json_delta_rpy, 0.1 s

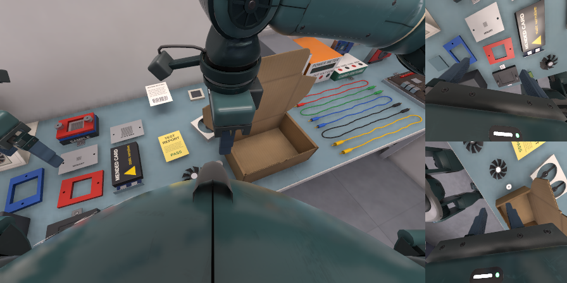R 294 -19 224, 0 1 -100, 99 11 0, 42. L 291 381 165, 0 0 -100, -23 -97 0, 110. Base. Head 0 54. Camera 103 -1 478, 58 0 -81, 0 -100 0

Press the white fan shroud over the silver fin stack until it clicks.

{"base": {"forward": 0.1, "left": -4.0, "turn_left": -0.5}}
